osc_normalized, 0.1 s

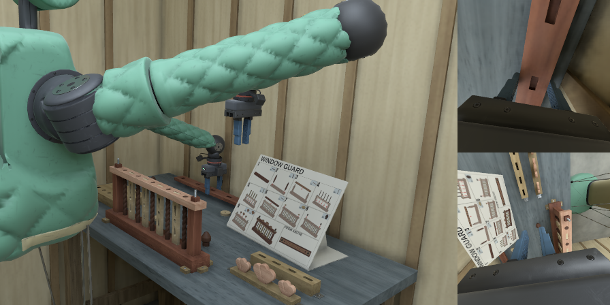R 632 -119 391, -1 0 -100, -100 -1 1, 23. L 986 412 29, 0 0 -100, 100 -2 0, 56. Base. Camera -320 -1099 666, 66 72 -22, 74 -67 5

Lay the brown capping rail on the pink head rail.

[0.000, 0.000, 0.000, 0.000, 0.000, 0.000, 0.59, -0.031, -0.014, 0.135, 0.000, 0.000, 0.000, 0.17, 0.000, 0.000, 0.000]
